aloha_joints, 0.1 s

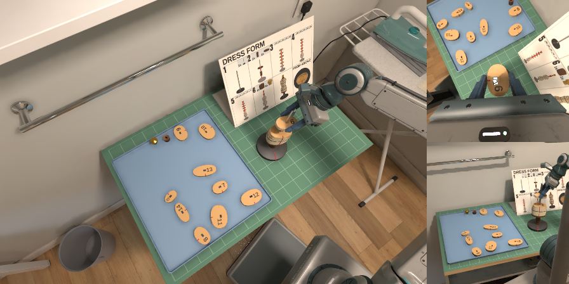R joints 94 54 82 95 -29 66 116, 491 -288 224, 30 38 -87, 78 -62 0, 47. Torso joints 507. Camera 432 135 893, 26 -29 -92, -74 -68 1
[1.635, 0.950, 1.431, 1.653, -0.501, 1.147, 2.027, 0.42, 0.507]

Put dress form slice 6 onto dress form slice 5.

[1.627, 0.985, 1.385, 1.700, -0.541, 1.077, 2.024, 0.33, 0.507]
